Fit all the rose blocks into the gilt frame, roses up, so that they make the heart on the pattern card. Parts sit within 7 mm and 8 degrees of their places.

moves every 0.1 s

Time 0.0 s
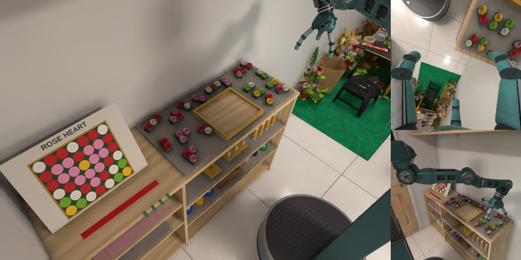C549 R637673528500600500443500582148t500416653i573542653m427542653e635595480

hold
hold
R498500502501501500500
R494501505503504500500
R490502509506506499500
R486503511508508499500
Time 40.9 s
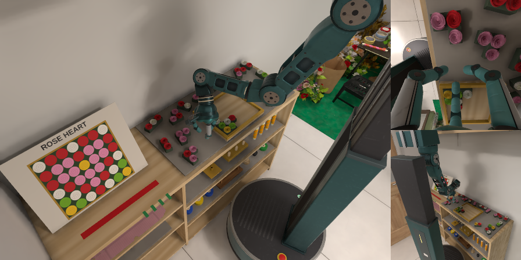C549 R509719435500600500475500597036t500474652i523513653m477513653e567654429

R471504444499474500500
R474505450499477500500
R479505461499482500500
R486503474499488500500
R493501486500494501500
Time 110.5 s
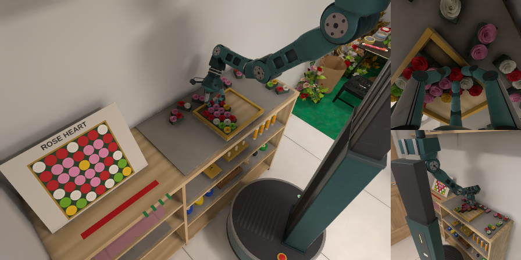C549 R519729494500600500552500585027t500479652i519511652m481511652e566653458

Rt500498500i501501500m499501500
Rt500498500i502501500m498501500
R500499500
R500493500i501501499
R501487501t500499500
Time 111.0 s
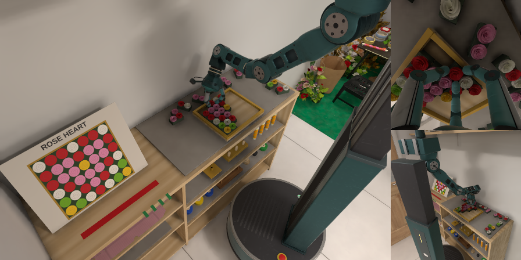C549 R519727494500600500553500585033t500476652i522513652m478512652e566653457

R504484505500499500500t500498500i501500500
R509484511501498501500m499500500
R517487523502496502500
R525492534503494502500
R531495544504492502500
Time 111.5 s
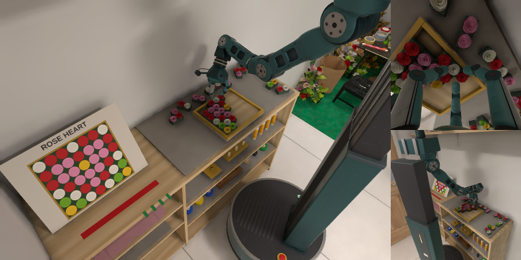C549 R526720503497600503548499588035t500474652i523513652m478513652e569652461

R535497548505489501500
R538498549507483500500
R538498545509477500500
R532498533509470498500
R525498520508464496500
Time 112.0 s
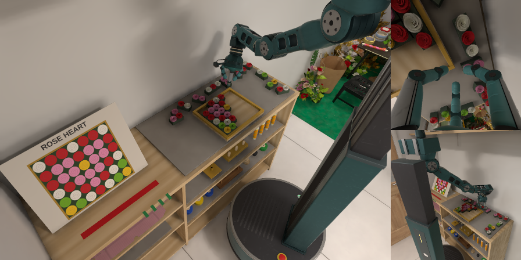C549 R543719525493599513521489597035t500474652i523513652m478513652e573640477

R518498510507461494500
R514499505506461493500
R512500502504461493500
R511500502503460492500
R511500504503460492500
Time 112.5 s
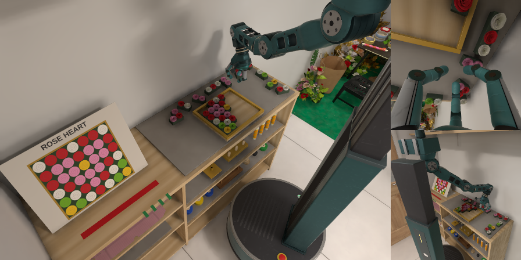C549 R552719530492598517446481582035t500474652i523513652m478513652e572641476

R512500506502461491500
R514498509501461491500
R514495513500461492500
R515490517499461492500
R515484521499461492500
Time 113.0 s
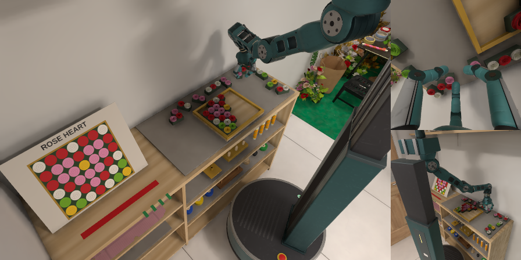C549 R560717536495599514404491526035t500474652i523513652m478513652e571643474

R515478524499461493500
R515474526498461494500
R514468529498460494500
R514463532498460495500
R514460535498460496500
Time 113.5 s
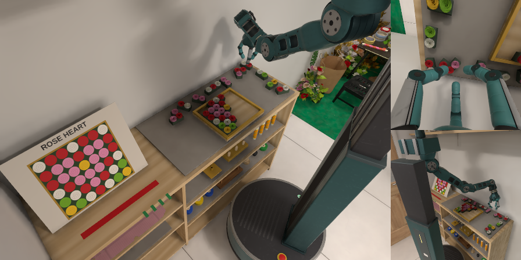C549 R567702550498600507410501456035t500474652i523513652m478513652e575642476

R514457537497461496500
R514454539497461497500
R513454539497463498500
R512458535498467499500
R510464530499473499500
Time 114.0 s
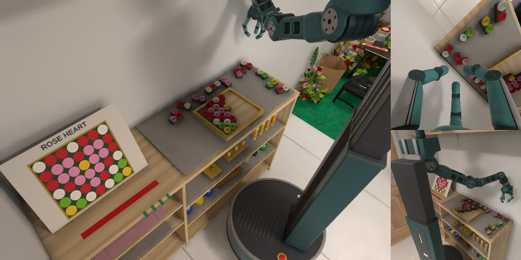C549 R574679570500600501458501409035t500474652i523513652m478513652e581627489

R507474521499481499500
R504484512500489500500
R501493505500495500500
hold
hold
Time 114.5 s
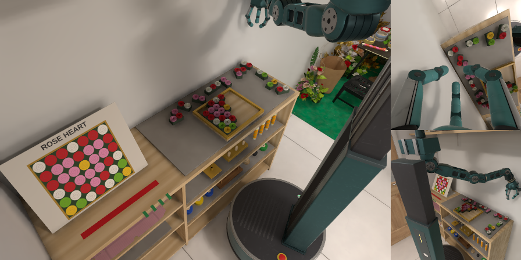C549 R576671576501600500476500403035t500474652i523513652m478513652e583617494

hold
hold
hold
R500503500
R500508500e501508500
R500514500e501516500
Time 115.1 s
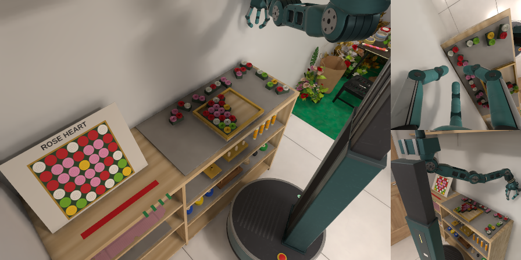C549 R576673576500600500476500403035t500474652i523513652m478513652e583618494

R500519500e501522500
R500522500e501523500
R500527500e501524500
R500530500e501524499
R500527500e501524500
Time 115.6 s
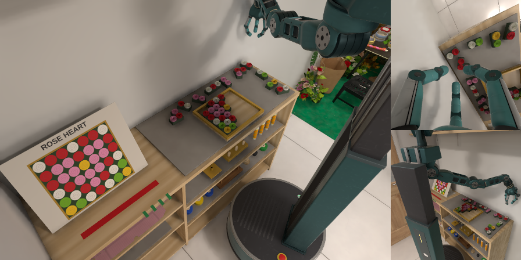C549 R576686576500600500476500403035t500474652i523513652m478513652e583631494

R500524500e501524500
R500522500e500524500
R500522500e500524500
R500524500e500524500
R500524500e500524500
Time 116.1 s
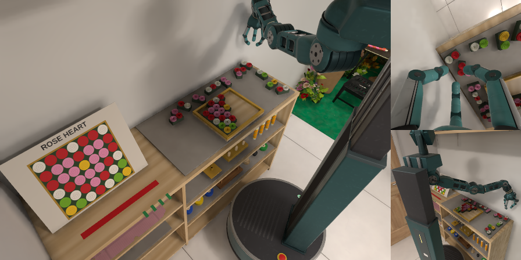C549 R576698576501600500476500403035t500474652i523513652m478513652e583643494

R500523500e500524500
R500522500e500524500
R500523500e500524500
R500524500e500524500
R500524500e500524500
